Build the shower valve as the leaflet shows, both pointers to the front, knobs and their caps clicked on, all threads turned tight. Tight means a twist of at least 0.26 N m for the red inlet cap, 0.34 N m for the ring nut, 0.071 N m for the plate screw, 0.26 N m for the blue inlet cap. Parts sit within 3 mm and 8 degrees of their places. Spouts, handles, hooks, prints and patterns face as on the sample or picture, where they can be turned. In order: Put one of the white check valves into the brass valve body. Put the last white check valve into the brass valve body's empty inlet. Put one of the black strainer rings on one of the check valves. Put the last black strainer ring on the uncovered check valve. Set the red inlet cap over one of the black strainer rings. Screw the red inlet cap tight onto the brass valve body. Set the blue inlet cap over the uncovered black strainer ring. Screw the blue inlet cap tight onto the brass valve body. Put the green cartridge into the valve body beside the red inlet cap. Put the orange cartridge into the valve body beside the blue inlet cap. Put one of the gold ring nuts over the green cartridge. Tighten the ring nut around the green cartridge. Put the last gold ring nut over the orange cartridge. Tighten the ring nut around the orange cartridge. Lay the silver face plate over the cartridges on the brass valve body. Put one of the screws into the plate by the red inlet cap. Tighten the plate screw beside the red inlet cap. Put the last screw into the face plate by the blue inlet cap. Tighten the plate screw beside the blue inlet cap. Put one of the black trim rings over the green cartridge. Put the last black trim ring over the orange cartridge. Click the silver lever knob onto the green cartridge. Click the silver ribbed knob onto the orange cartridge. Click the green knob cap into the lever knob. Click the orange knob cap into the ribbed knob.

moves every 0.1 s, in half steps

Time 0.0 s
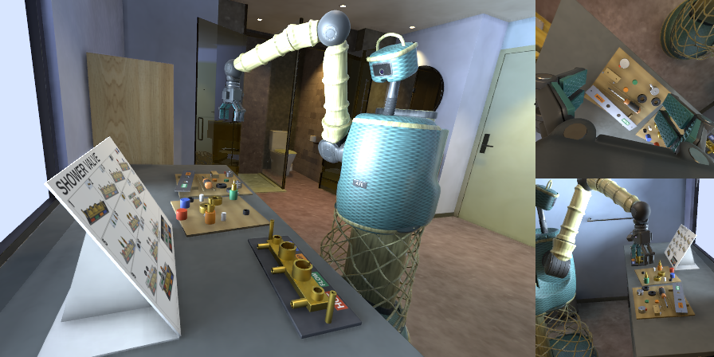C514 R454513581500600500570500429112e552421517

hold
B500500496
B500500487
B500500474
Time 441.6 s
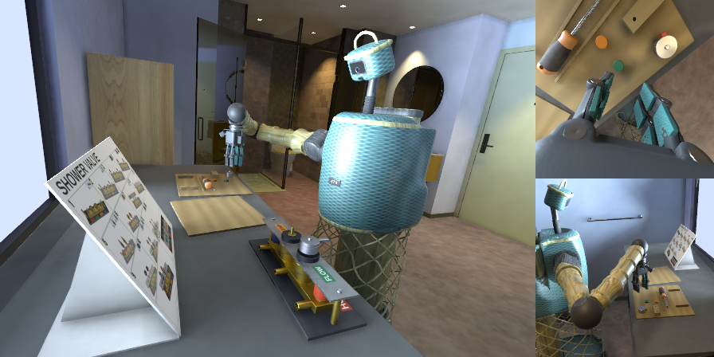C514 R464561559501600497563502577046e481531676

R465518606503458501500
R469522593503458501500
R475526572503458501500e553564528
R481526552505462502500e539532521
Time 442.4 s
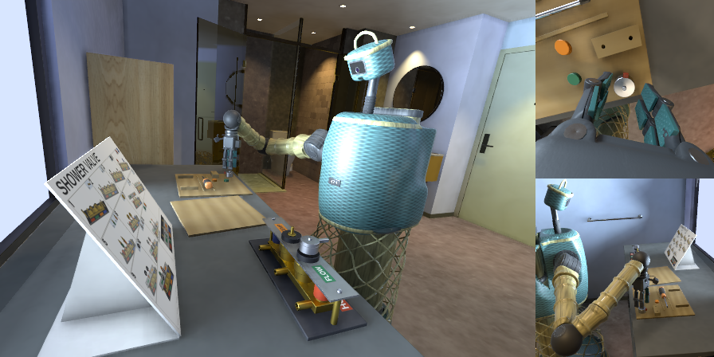C514 R456570584501600498519502598050e500556686

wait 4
R501500497
hold
hold
hold
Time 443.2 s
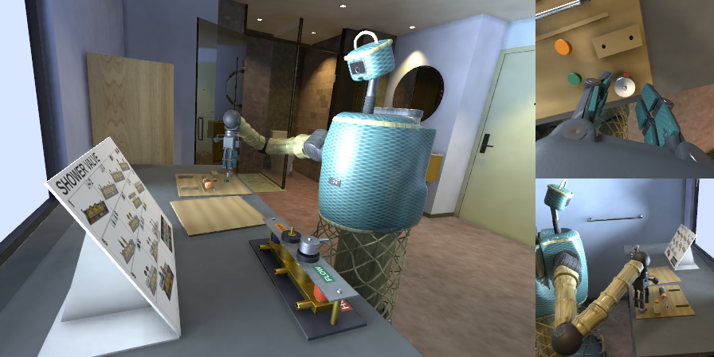C514 R456570584501600498519501598050e499556686

R502506499
R504514498502500499500
R504524498
R501530497
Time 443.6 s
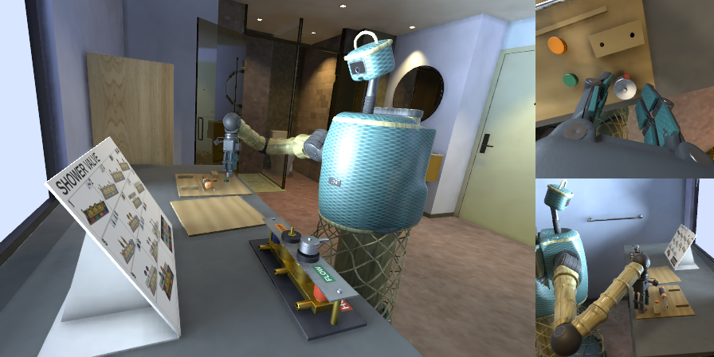C514 R456574583501600499519500598050e500556687

R500528500
R500520500
R502514499
hold
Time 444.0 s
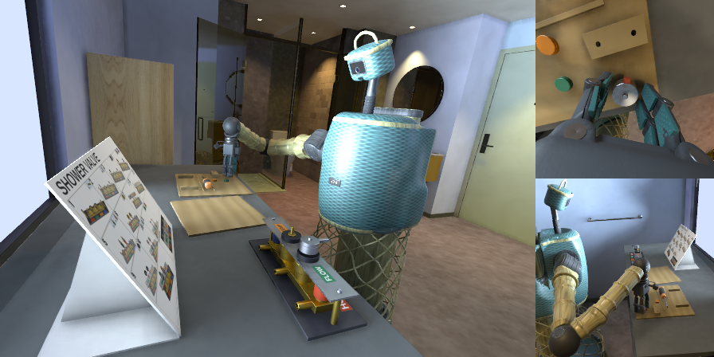C514 R456578583501600499519500598050e502558687

hold
R500500500500500500478
hold
hold
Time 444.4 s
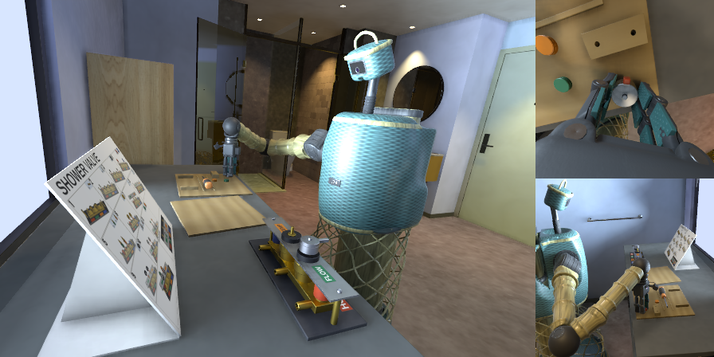C514 R456579584501600499519500598037e502558688

hold
hold
hold
R504484489
R508470476501502502500
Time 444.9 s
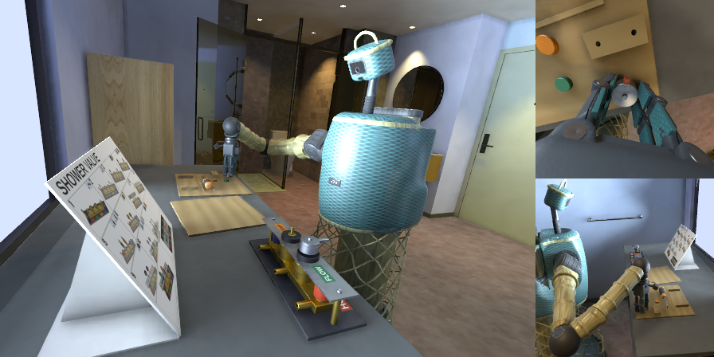C514 R456577583501600499519501598036e501557687

R516466455501512502500
R523470433500524500500
R530472410499534498500
R535476394499542498500
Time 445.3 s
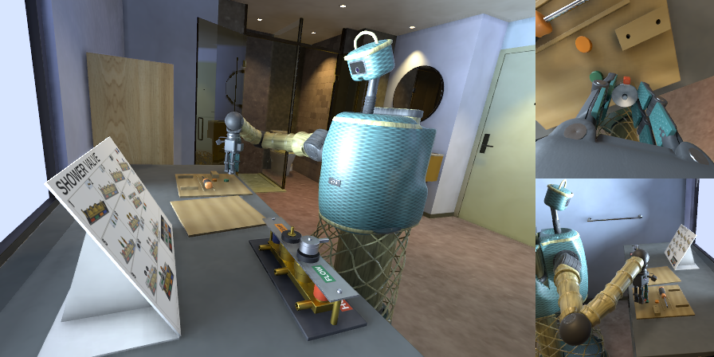C514 R460571571500600500532500595036e488542681

R537480389498546501500
R537482389498544501500
R538482390497544499500
R537484389497544499500
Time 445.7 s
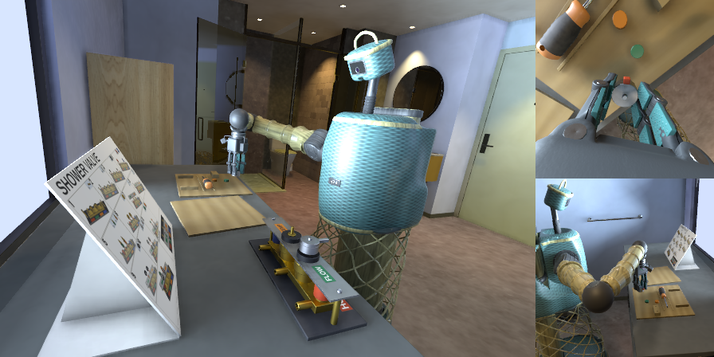C514 R469566544500600500564500576036e471515664

R539484388497544499500
R539484388499544498500e446400384
R537484389499544498500
R535484385498544501500
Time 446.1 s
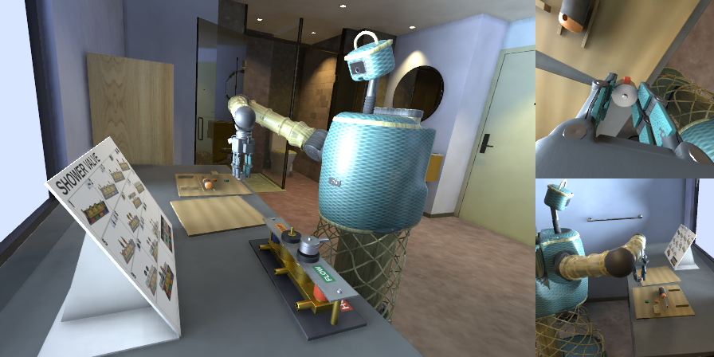C514 R476563523501600500584499554036e459491637

R538482382498546501500
R540480381497548499500e483424364
R539480379497548499500e490434360
R538482377498548501500e500436358
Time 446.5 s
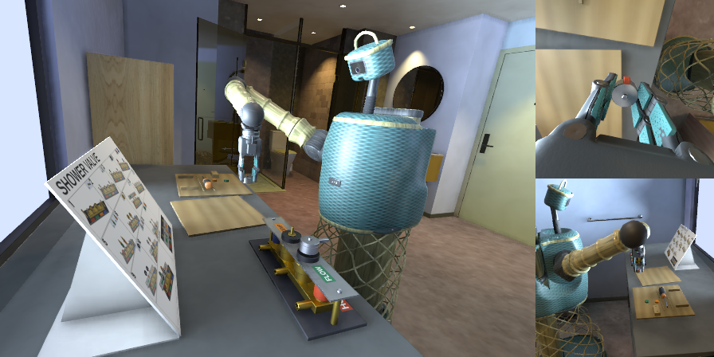C514 R484559497501600500598499522036e455472606

R542482375498548501500e510440360
R542482375498548501500e519446364
R540482376497548499500e527450367
R538482377497548499490e533458371
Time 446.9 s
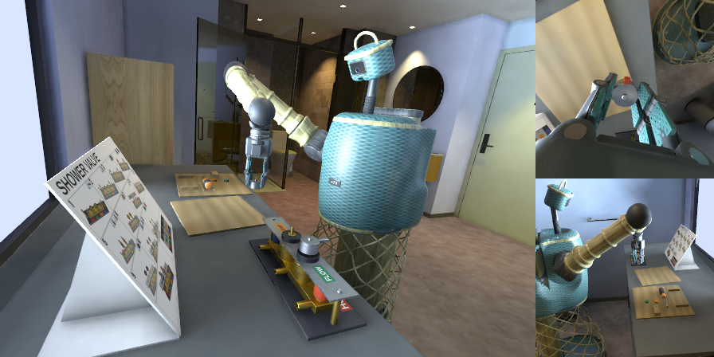C514 R494555466501600500598499481036e459460574

R540480376498550501500e538462373
R540482376498548501500e545468376
R539482374498548501500e551472380
R540482376498548501500e557478384
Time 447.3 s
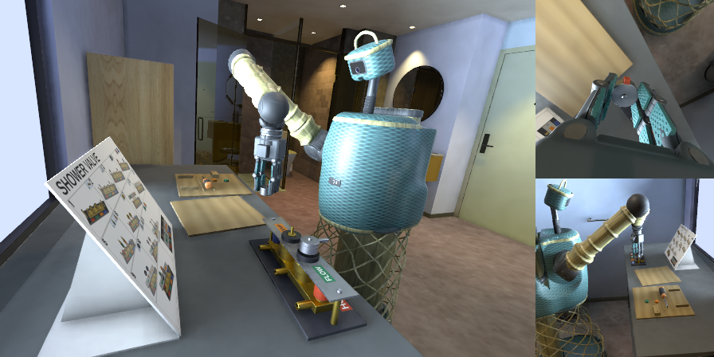C514 R503551439501600500585500447036e469452546

R540482376498548501500e561484386
R539482374498550501500e564488389
R536482378498550501500e567494394
R535488385498548501500e566500402
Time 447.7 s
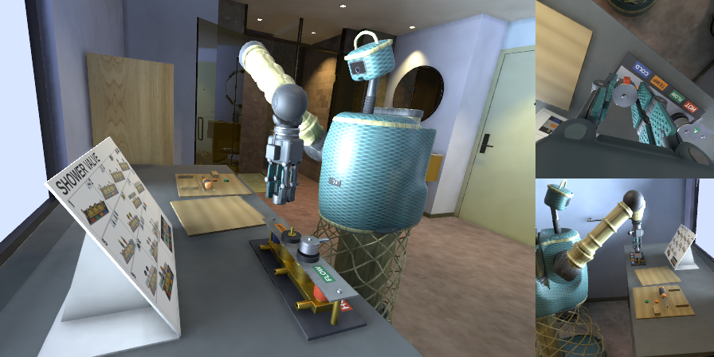C514 R511547416501600500563500422036e484450522

R533494398498548501500e562504412
R525504414498548501500e556506428
R519512438498546501500e546506444
R510516462498538501500e531502467
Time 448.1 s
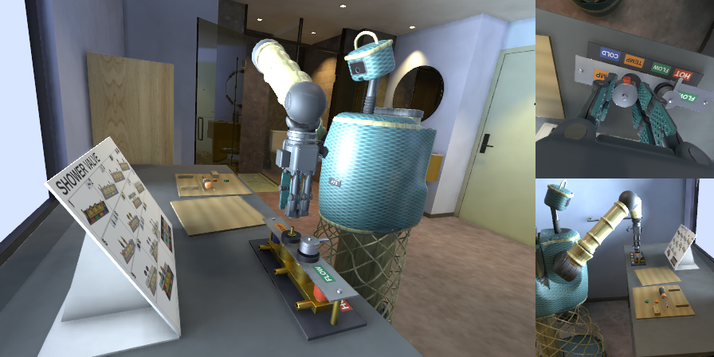C514 R518547395501600500532500405036e496451505

R505516482498528501500e518500482
R502510495498514501500
hold
hold
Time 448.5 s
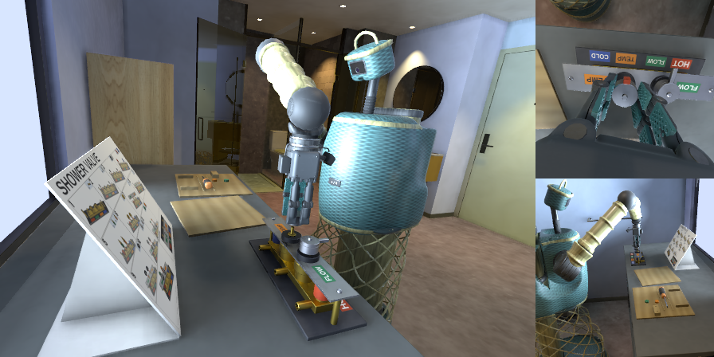C514 R519550391500600499515499401036e499451502

hold
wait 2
R498500501
hold
hold
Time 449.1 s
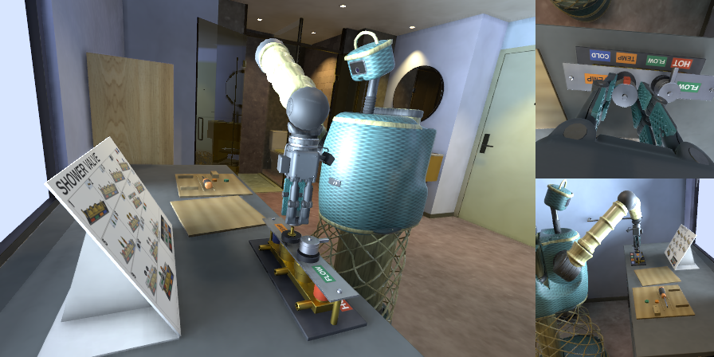C514 R518550391500600499515499401036e499452502

R500504500500496500500
R500510500498494501500
R500516500
R501520502500498500500
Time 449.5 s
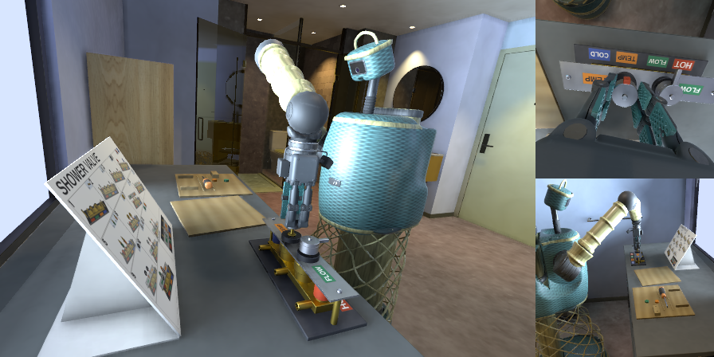C514 R518553391500600499518499402036e498452502

R501520502
R501520502
R503514501
R503510501
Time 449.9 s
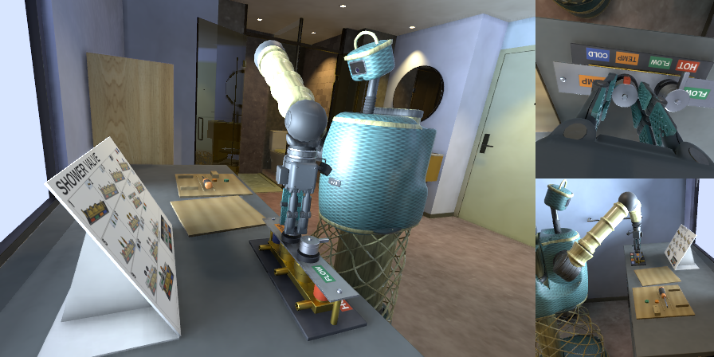C514 R518556391500600499518499402036e498453501

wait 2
R503510501
R503514501
R503520501
R501526502
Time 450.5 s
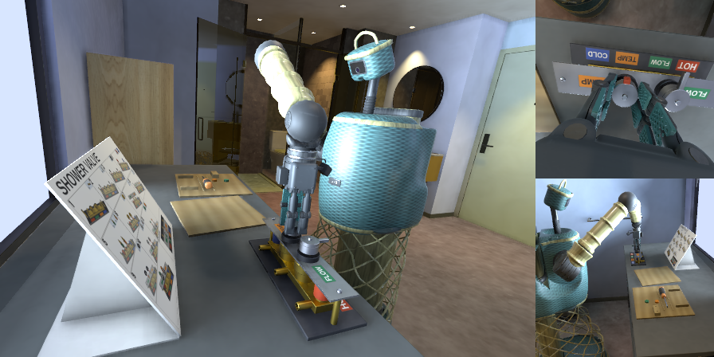C514 R518557391500600498518498402036e498453501

R503530501e490516494
R503532501e491516491
Re497512493
hold
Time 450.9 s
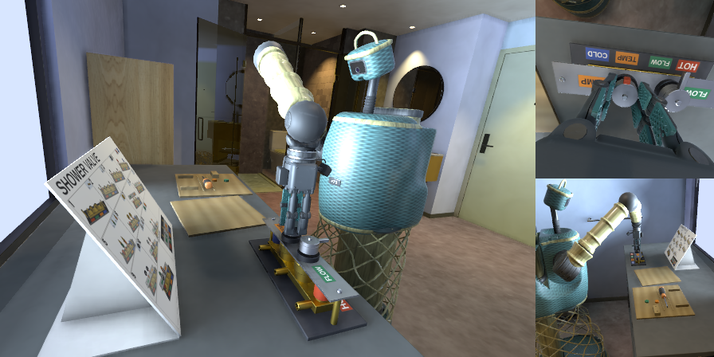C514 R518557391500600498518498402036e497454501

hold
hold
R503520501
R503510501
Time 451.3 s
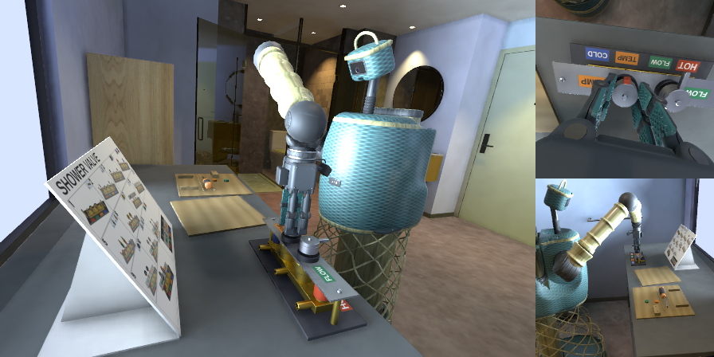C514 R518557391500600498518498402036e497454501

R503504501
R503500501502500499510
hold
hold
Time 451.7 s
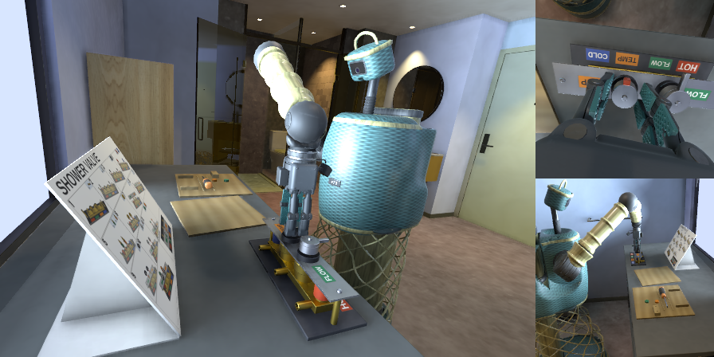C514 R518557392500600499518499402046e498454501

R500498500
hold
hold
R499482503
R497464508
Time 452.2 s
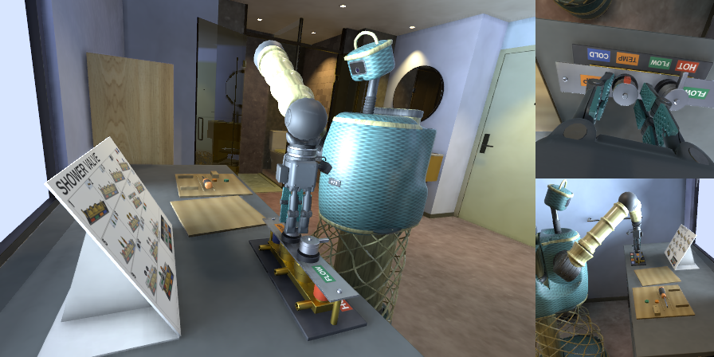C514 R518554392500600499518499402046e498453501

R491450527
R481448549e480468556
R469460577e467466578
R459480604e460466597
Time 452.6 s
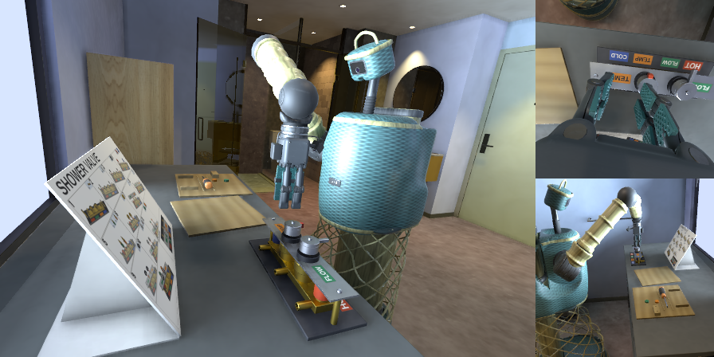C514 R513545405500600499518499402046e494446513

R456498617e458470602
R456510617500498500500e458476602
R455514617e461482603
R454516620e465488606
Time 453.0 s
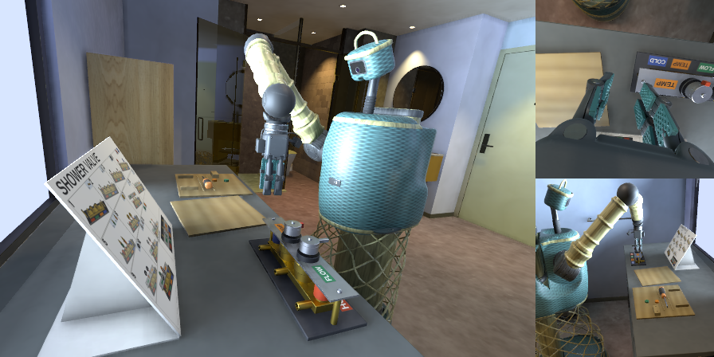C514 R503547431500600498519498402046e485440537

R456514619e467492607
R456516619e470496608
R456516619e474500611
R456514619502498499500e476506612
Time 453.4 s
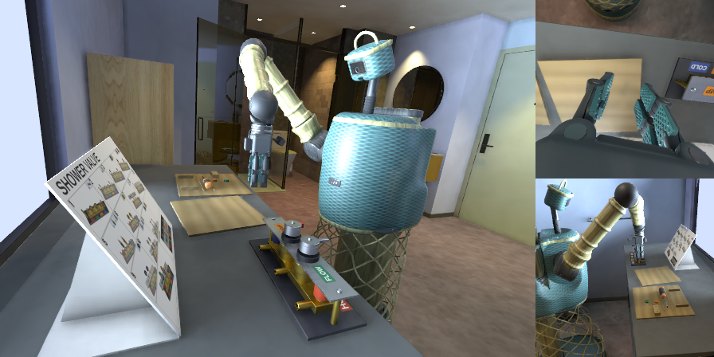C514 R493550458500600498520498402046e478439562

R456514619e478512615
R455516617e483516617
R455516617e487522620
R456514619e491528624
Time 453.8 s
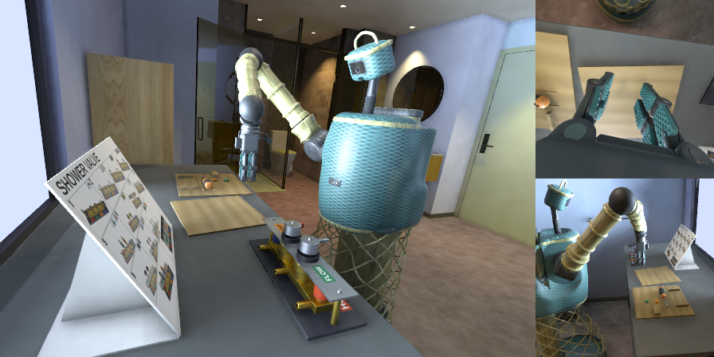C514 R483554484501600497520497402046e474443589

R454514620503498501500e495534627
R454514620e500542629
R455514617e505550631
R456516619e509560633
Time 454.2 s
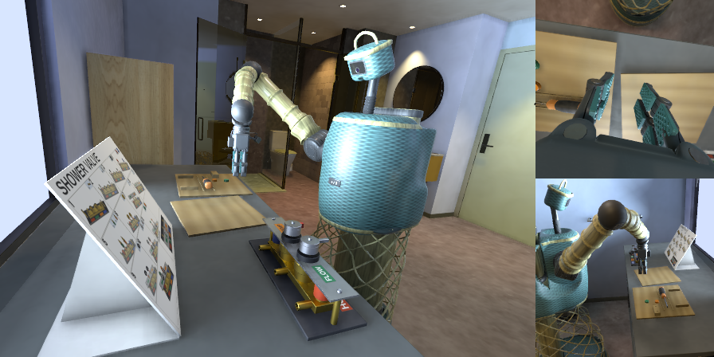C514 R473557510501600498521497402046e473453619

R455514617e515570633
R455514617e522580632
R457516614e525590626
R457514609503498501488e527602620
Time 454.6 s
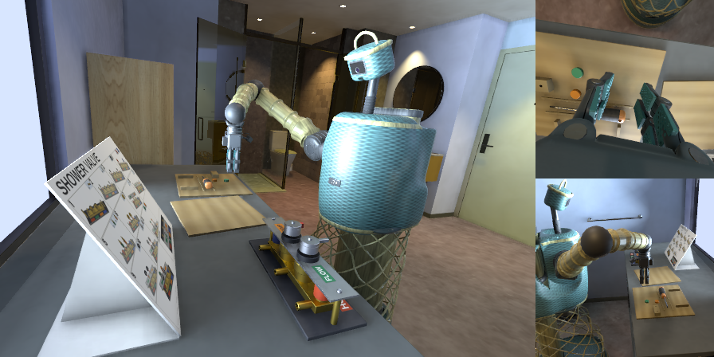C514 R464561536501600497521497402046e477472649

R465516588e521600594
R474518561e505606564
R479516548e495626554
R480516545e494640547
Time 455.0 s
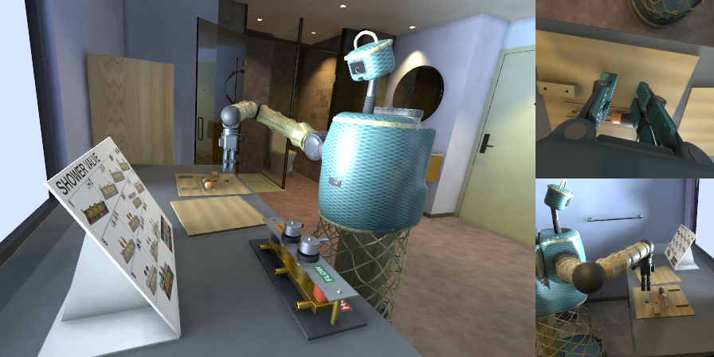C514 R459565549501600498522498403034e479499668

R481526547e499644538
R481538543503500501500e503640530
R487538528
R494532516
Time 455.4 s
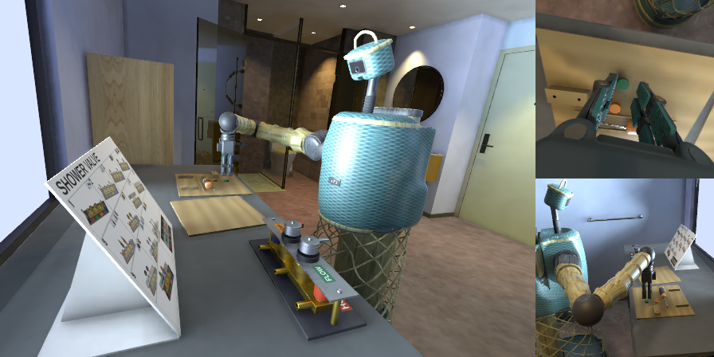C514 R455572557501600498522498403034e480528674

R498516505
R500504500
hold
hold
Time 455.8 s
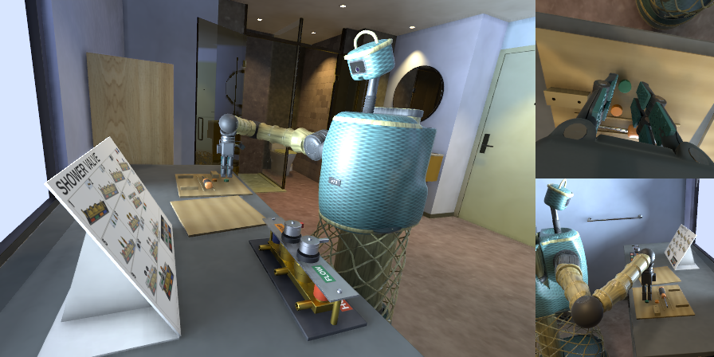C514 R455574558501600499522499402034e481530675

R502510499
R502518499
R500524500
R500526500
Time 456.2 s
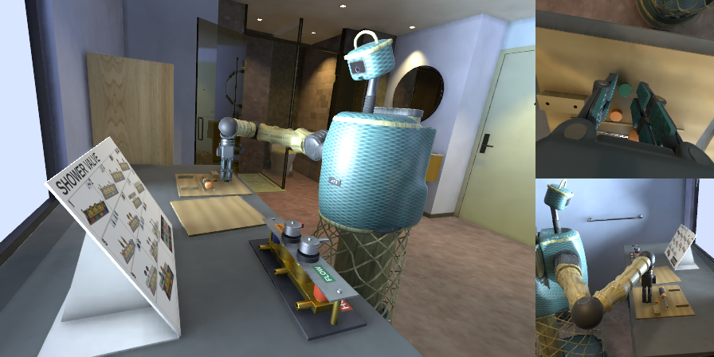C514 R455578558501600499522499402034e481531675

R502518499
R502508499
hold
hold
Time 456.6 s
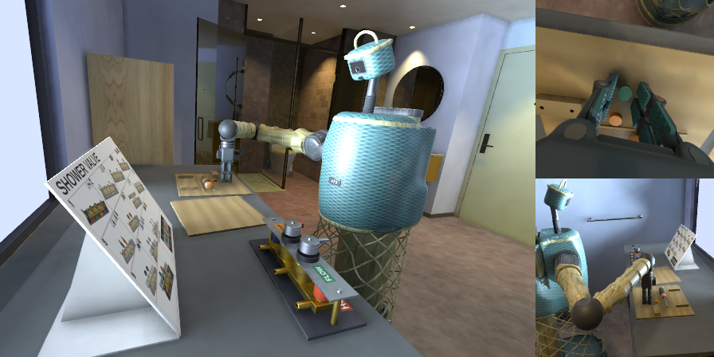C514 R455580558501600499522499402034e481532675

R502500499500498500478
hold
hold
hold
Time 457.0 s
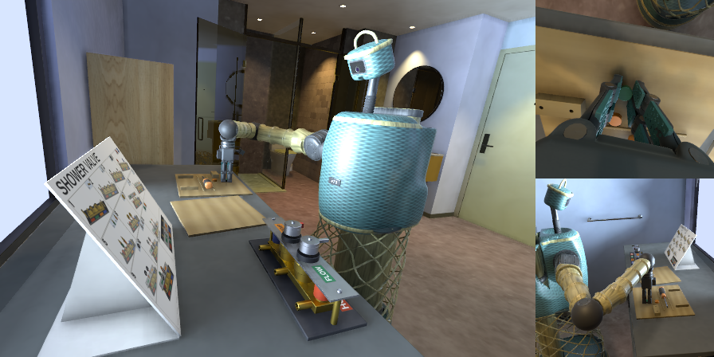C514 R455580558501600499523499403020e481532675

hold
hold
R505484491
R507470479e485446483
R517466456e473416467
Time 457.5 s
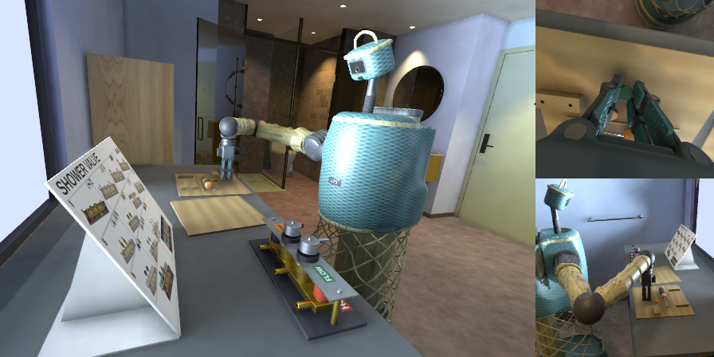C514 R456576555501600499523499403020e479526674

R527470436e462398449
R532474420e457382430
R533478413e457382416
R535480407e460386404
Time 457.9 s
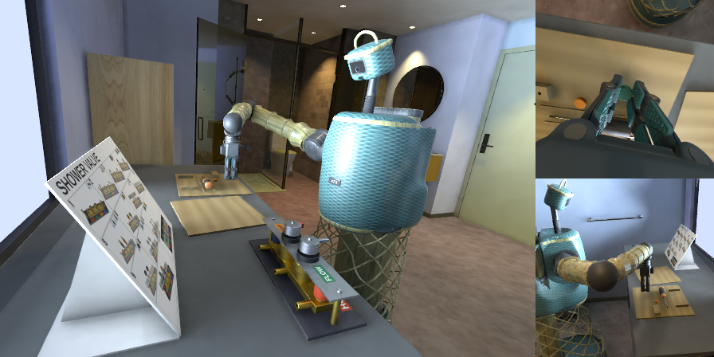C514 R463571537500600500523500403020e470501659

R537480402e463392391
R541480396e466402383
R542480389497498499500e469410373
R544480383e474418368
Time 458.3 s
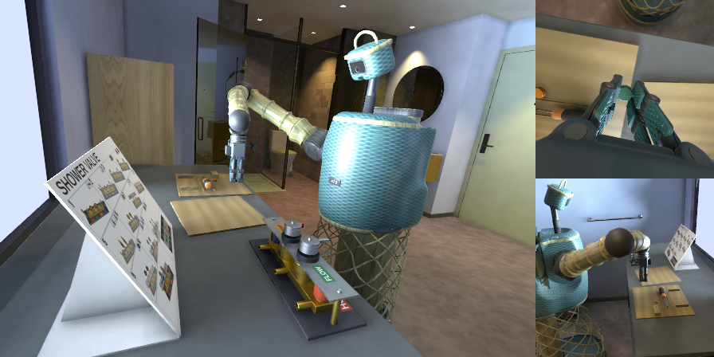C514 R471567517500600500524500403020e462477632

R544480383e482430362
R545480383e487440362
R543480382e493450366
R543480382e500458367
